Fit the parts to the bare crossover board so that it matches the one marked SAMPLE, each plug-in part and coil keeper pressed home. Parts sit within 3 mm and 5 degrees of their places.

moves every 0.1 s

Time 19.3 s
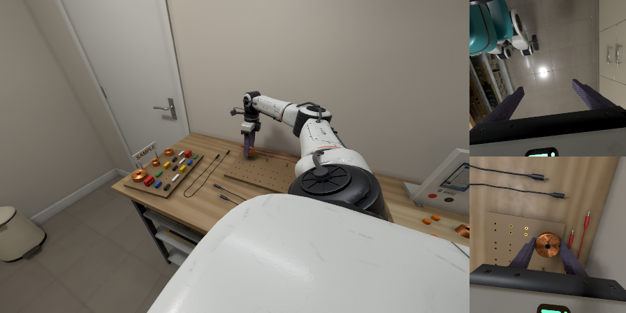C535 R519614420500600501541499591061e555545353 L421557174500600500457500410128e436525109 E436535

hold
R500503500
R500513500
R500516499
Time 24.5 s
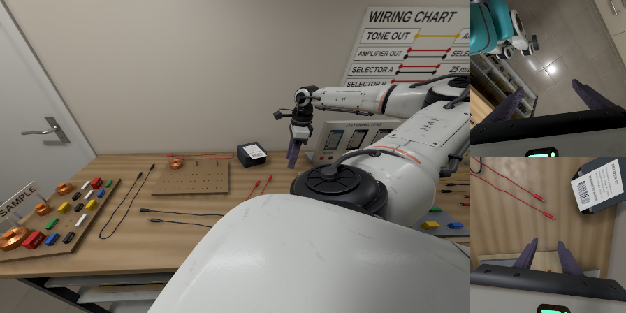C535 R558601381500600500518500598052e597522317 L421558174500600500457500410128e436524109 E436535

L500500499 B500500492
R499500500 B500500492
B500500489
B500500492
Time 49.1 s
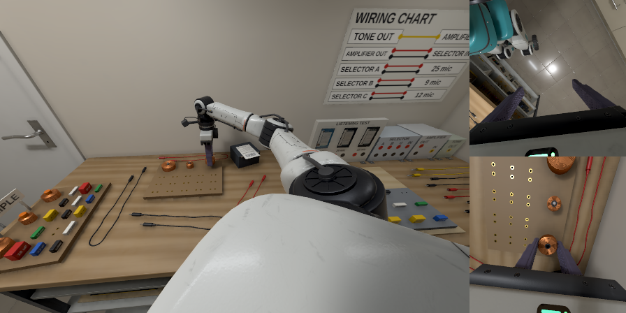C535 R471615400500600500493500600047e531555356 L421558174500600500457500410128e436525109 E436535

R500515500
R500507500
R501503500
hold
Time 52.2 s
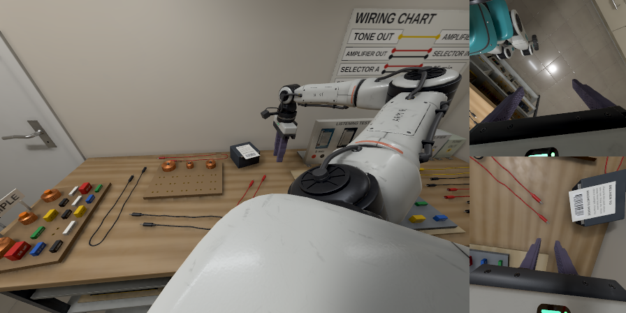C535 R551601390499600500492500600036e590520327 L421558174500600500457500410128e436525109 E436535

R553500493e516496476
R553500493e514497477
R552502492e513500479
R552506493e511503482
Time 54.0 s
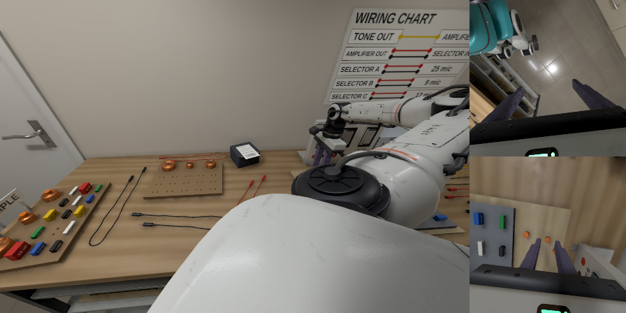C535 R592615384500600500492500600036e600525313 L421558174500600500457500410128e436525109 E436535

R500518500
R500517500
R500512500
R500506500
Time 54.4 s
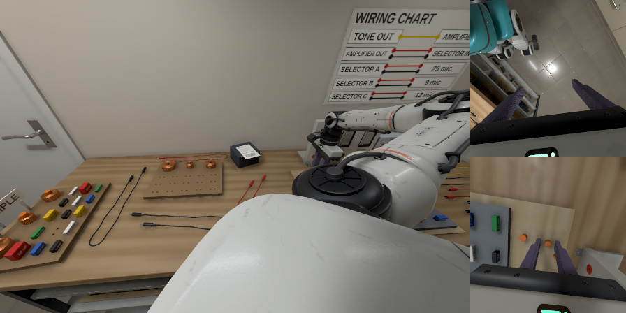C535 R592622384500600500492500600036e600527314 L421558174500600500457500410128e436525109 E436535

hold
hold
R500500500500500500464
hold
hold
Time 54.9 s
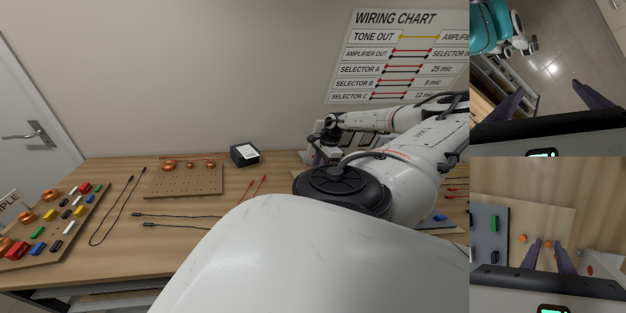C535 R592623384500600500492500600028e600528315 L421558174500600500457500410128e436525109 E436535

hold
hold
hold
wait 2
R500493500
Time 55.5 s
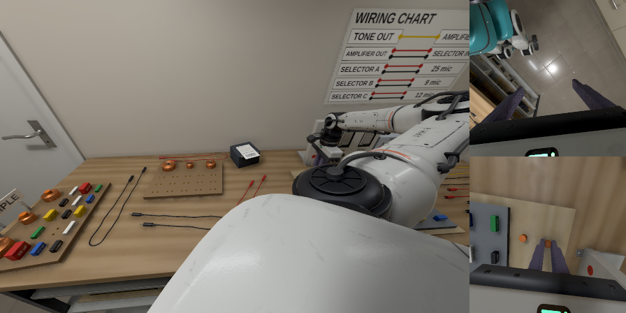C535 R592623384500600500492500600016e600528315 L421558174500600500457500410128e436525109 E436535

R500485500
R498475499500501500500e501492494
R493466500e501490492
R482462500500502500500
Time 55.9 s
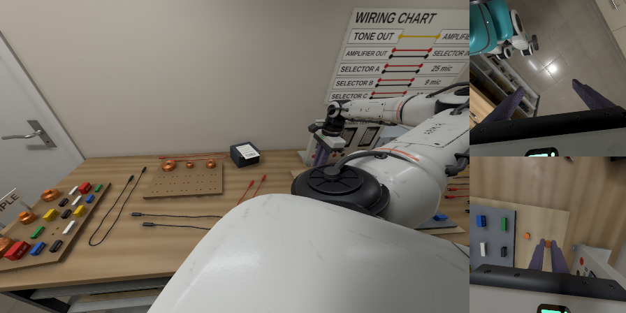C535 R590610384500600501494499600016e600524312 L421558174500600500457500410128e436525109 E436535

R471464500500504500500
R459475500499506500500
R452486501499507500500
R449495502500507500500
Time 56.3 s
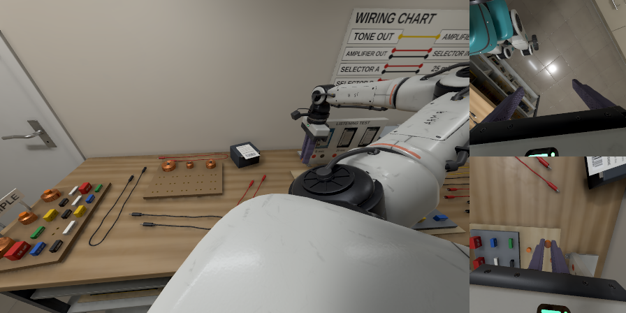C535 R572600384501600500503500600016e597517314 L421558174500600500457500410128e436525109 E436535

R449499501500507501500e491500516
R451500501500507501500
R455500501500506501500
R464501500500505501500
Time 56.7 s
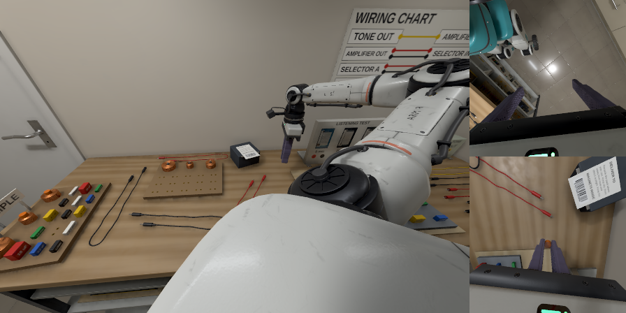C535 R551600385500600500513500599016e592517322 L421558174500600500457500410128e436525109 E436535

R475501500500504501500
R487500500
R496500500
hold
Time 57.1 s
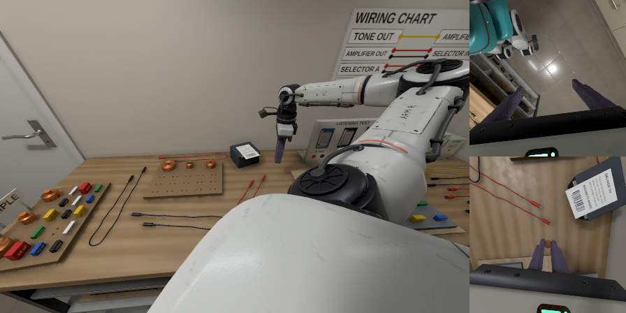C535 R546600385500600500515500599016e590517325 L421558174500600500457500410128e436525109 E436535

hold
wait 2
B500500503
B500500514
B500500530
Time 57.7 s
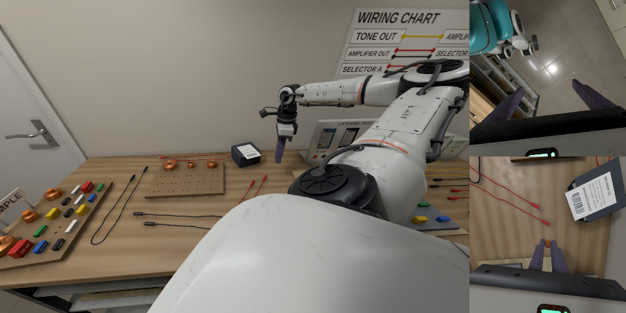C535 R546600385499600500515500599016e590517325 L421558174500600500457500410128e436525109 E436535

R499500500 L500500499 B500500545
R498500500 B500500556
B500500564
B500500569
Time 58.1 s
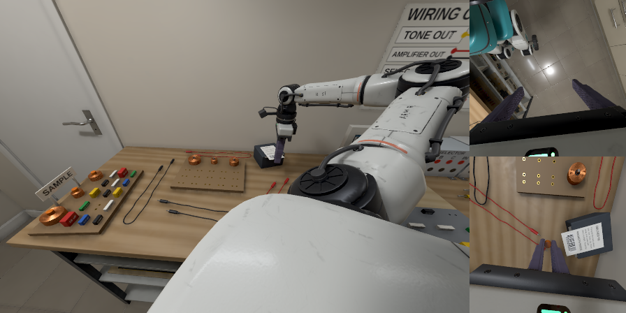C535 R546600385500600500515500599016e590517325 L421558174500600500457500410128e436525109 E436535

L500500499 B500500570
B500500566
B500500559
B500500549
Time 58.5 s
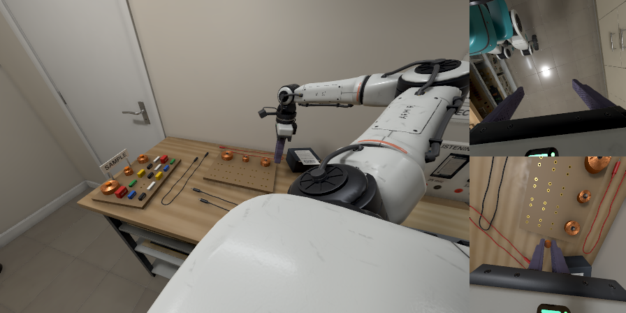C535 R546600385500600500515500599016e590517326 L421558174500600500457500410128e436525109 E436535

L500500501 B500500536
B500500520
R501500500 L500500501 B500500508
R502500500 L500500501 B500500507
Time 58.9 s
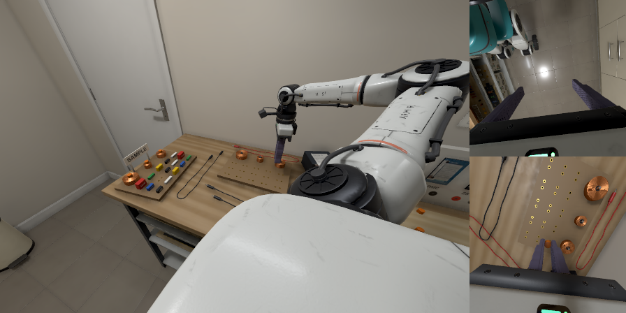C535 R546600385500600500515500599016e590517325 L421558174500600500457500410128e436525109 E436535

B500500510
B500500508
hold
hold
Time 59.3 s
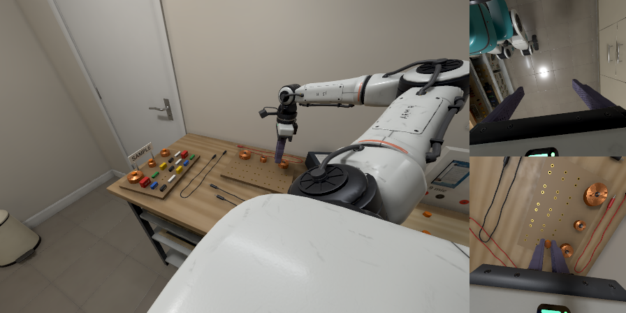C535 R546600385500600500515500599016e590517325 L421558174500600500457500410128e436525109 E436535

R496501505500501500500
R490501511500502500500
R482502519500503500500
R477503526500505500500
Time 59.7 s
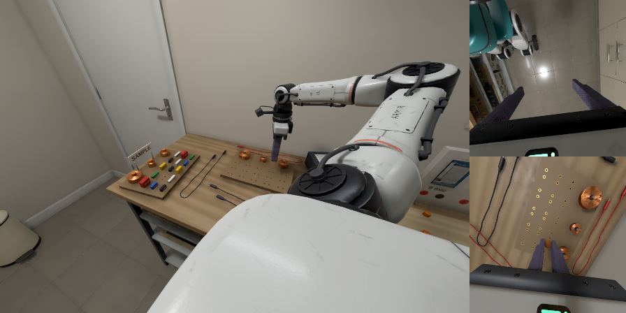C535 R542601389499600500518500598016e586519330 L421558174500600500457500410128e436525109 E436535

R474502530501506500500
R472502531501506499500
R471502531501505500500
R471502532501505500500
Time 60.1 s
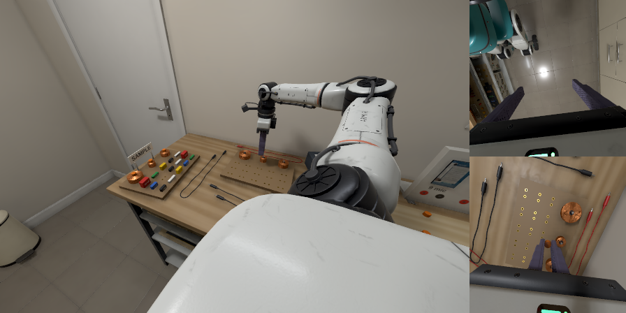C535 R530602403500600500527500596016e575528343 L421558174500600500457500410128e436525109 E436535

R472502532501506500500
R472503531501506500500
R475505529501505500500
R478507525501505499500
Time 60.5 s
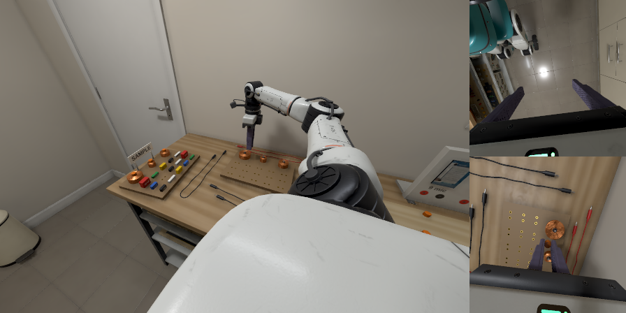C535 R518603416499600499535501594016e558544353 L421558174500600500457500410128e436525109 E436535

R484508518501503499500
R491508511501502499500
R497505506
R499503503
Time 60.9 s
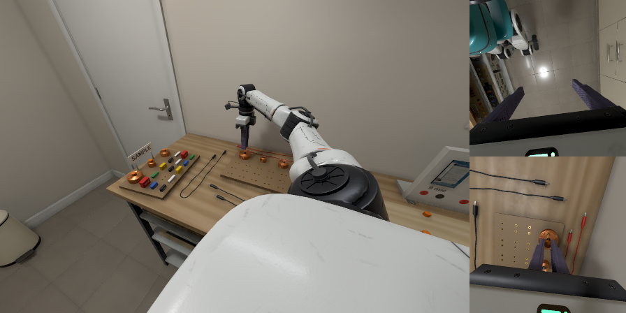C535 R513607421500600499539500592016e547549355 L421558174500600500457500410128e436525109 E436535

hold
hold
hold
hold
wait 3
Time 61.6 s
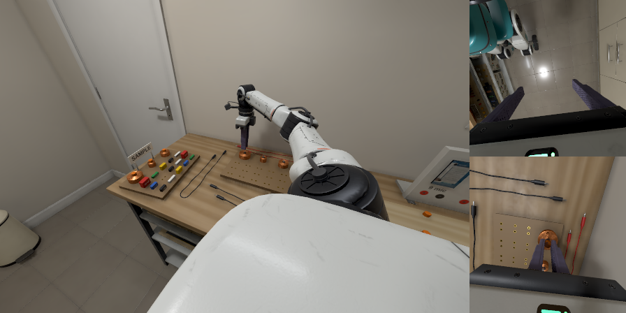C535 R513607421500600500538500592016e547549355 L421558174500600500457500410128e436525109 E436535

R502507499
R504513499
R503512500
R501507500
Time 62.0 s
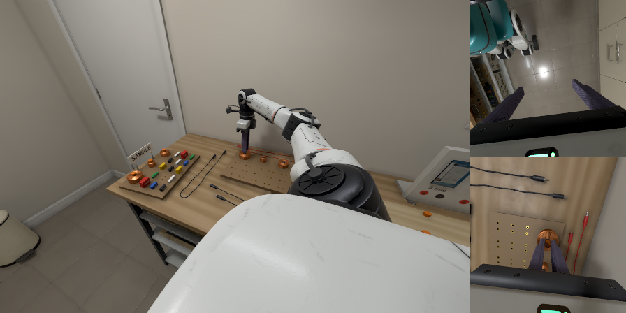C535 R514611421500600500538500592016e549550355 L421558174500600500457500410128e436525109 E436535

R500505500
R500505500
R500506500
R500506500
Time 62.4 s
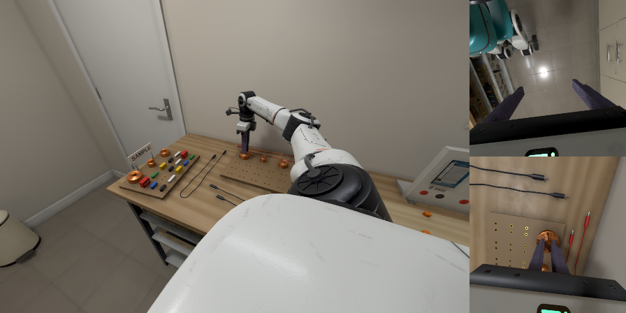C535 R514614421500600500538500592016e549550355 L421558174500600500457500410128e436525109 E436535

hold
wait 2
R500506500
R500510500
R500515500
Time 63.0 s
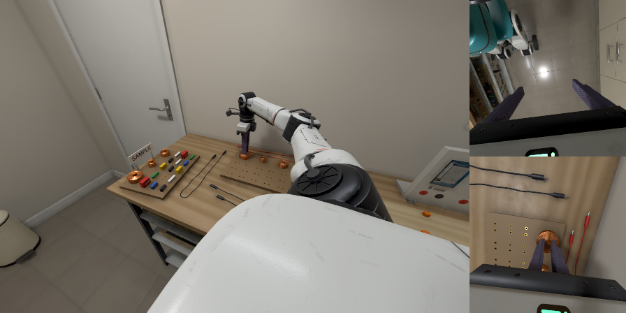C535 R514614422500600501539499592016e549551355 L421558174500600500457500410128e436525110 E436535

R500519500499500500500
hold
hold
hold
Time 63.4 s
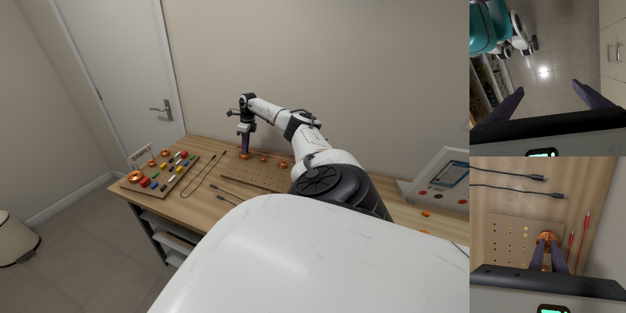C535 R514615422499600501539499592016e549551356 L421558174500600500457500410128e436525110 E436535

R500509499
R500500499
R500498499
hold
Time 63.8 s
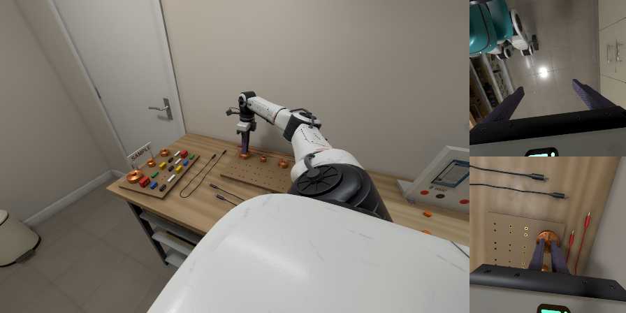C535 R514614421500600500539500592016e549550354 L421558174500600500457500410128e436525109 E436535

hold
hold
R500498499500500500510
hold
hold
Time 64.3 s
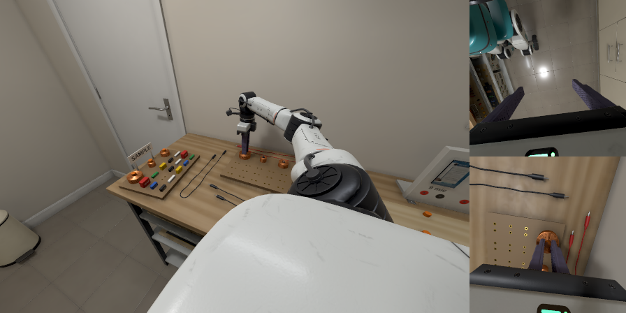C535 R514614421499600500539500592016e550550354 L421558174500600500457500410128e436525109 E436535

hold
hold
hold
hold
hold
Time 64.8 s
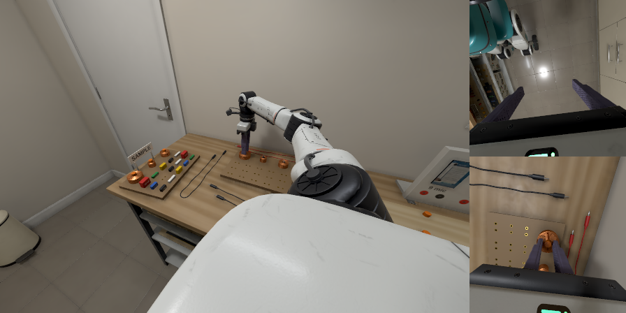C535 R514614421500600500539500592026e550550355 L421558174500600500457500410128e436525109 E436535

hold
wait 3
R499501501
hold
R500500500
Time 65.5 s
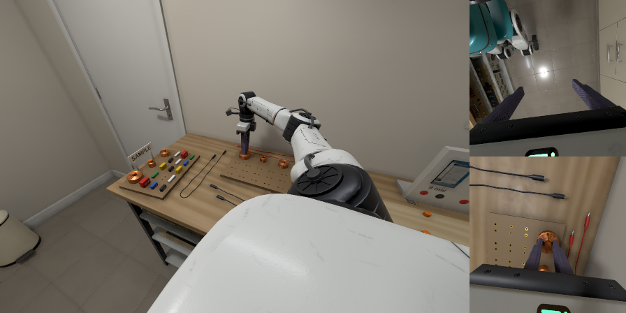C535 R513614421500600500539500592026e549550355 L421558174500600500457500410128e436525109 E436535

hold
hold
R500493500
R500486499
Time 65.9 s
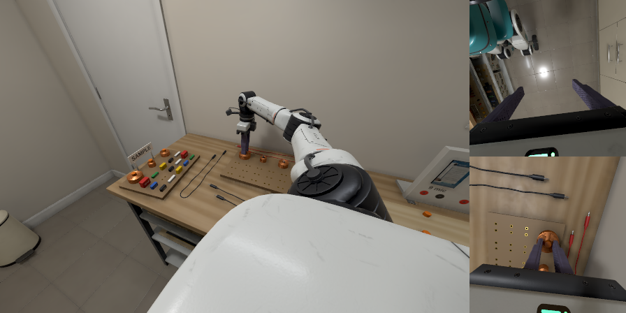C535 R513613421500600500539500592026e549550355 L421558174500600500457500410128e436525109 E436535

R503477492500498500500
R507473484500495500510
R511477475500491500500
R513485467500489500500
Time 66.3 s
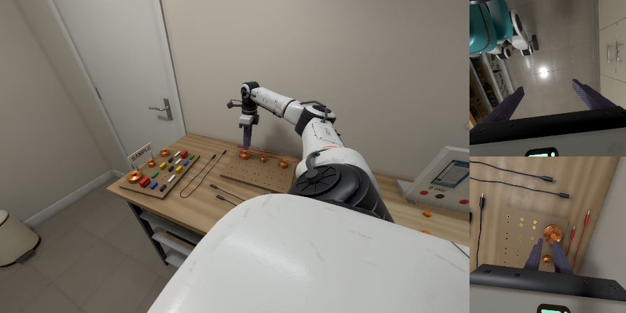C535 R516603414500600501531499595026e559543352 L421558174500600500457500410128e436525109 E436535

R514493462499488500500e538462481
R515498460499487500500e534467478
R515500460499487500500
R515501461498488500500
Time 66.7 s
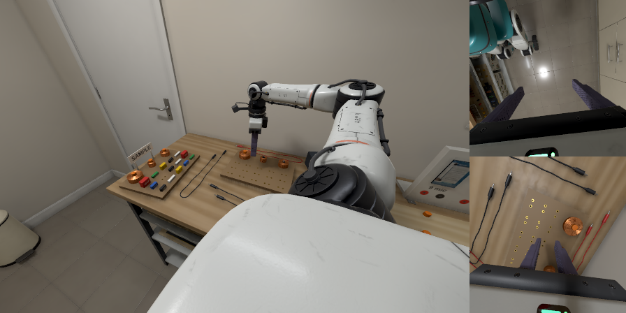C535 R523600398501600501513499599036e574527343 L421558174500600500457500410128e436525109 E436535

R512501468498490501500
R509501476499493501500
R505500487
R501500496499499500500
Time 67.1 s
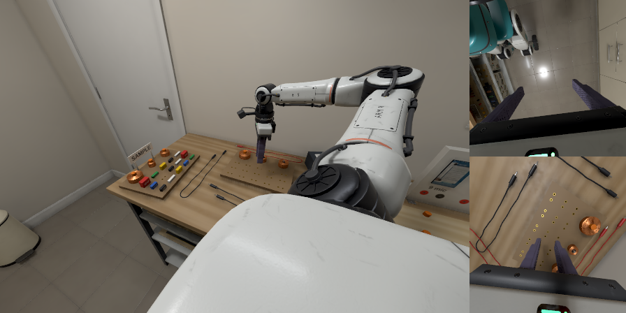C535 R527601387500600501502499600036e581521336 L421558174500600500457500410128e436525109 E436535

hold
hold
hold
B500500494
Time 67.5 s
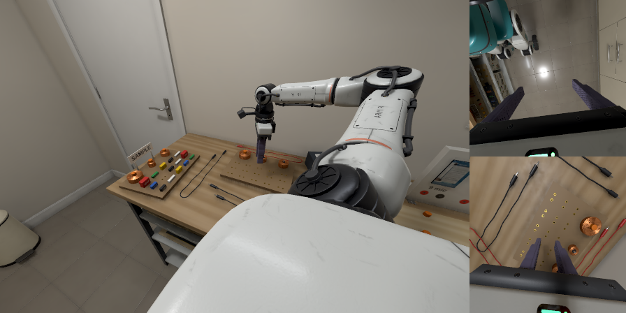C535 R527601387500600500502500600036e581521336 L421558174500600500457500410128e436525109 E436535

B500500483
B500500470
R502500501 L500500501 B499500458
B499500448
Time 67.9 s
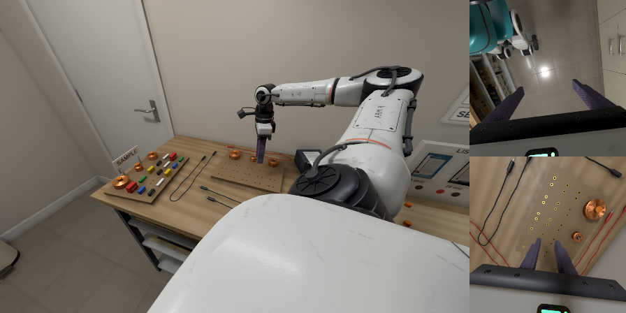C535 R527601387500600500502500600036e581521336 L421558174500600500457500410128e436525109 E436535

R501500500 B499500439
L500500501 B499500433
R501500500 B499500428
B499500426
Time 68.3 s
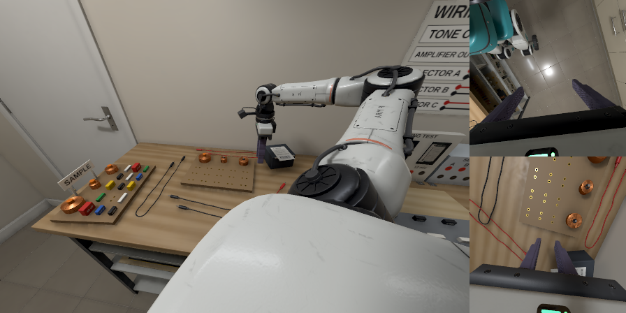C535 R528601387500600500502500600036e581521336 L421558174500600500457500410128e436524109 E436535

B499500425
B499500427
B499500431
B500500437
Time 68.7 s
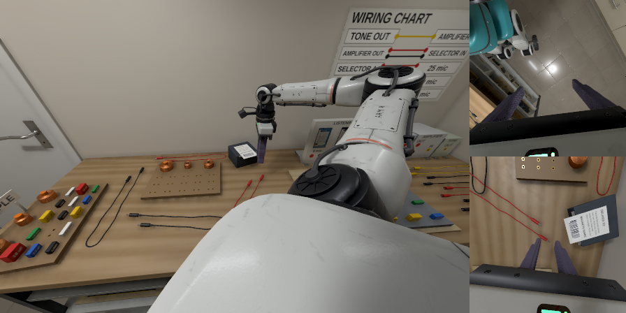C535 R528601387500600500502500600036e581521336 L421558174500600500457500410128e436524109 E436535

B500500445
R499500500 B499500455
L500500499 B499500466
R499500499 B500500478
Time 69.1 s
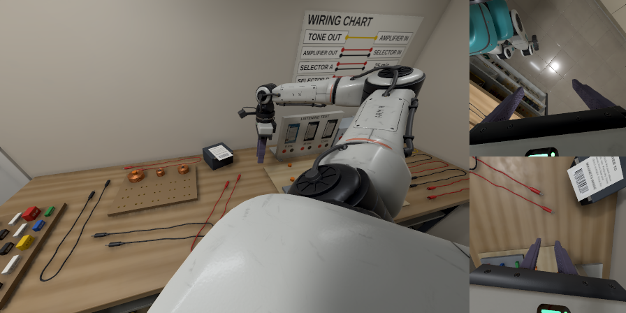C535 R527601387500600500502500600036e581521336 L421558174500600500457500410128e436524109 E436535

B500500489
R498500500 L499500499 B500500492
B500500488
B500500485
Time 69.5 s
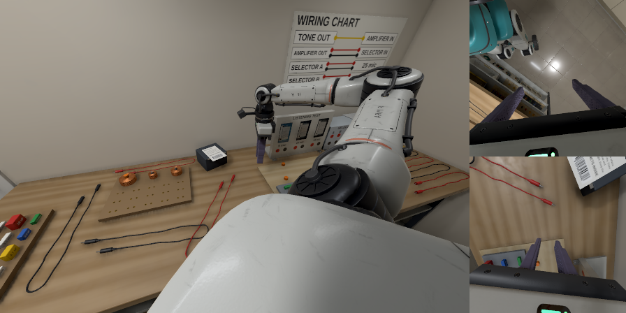C535 R527601387500600500502500600036e581521336 L421558174500600500457500410128e436525109 E436535

B500500490
hold
hold
R511504497500497500500
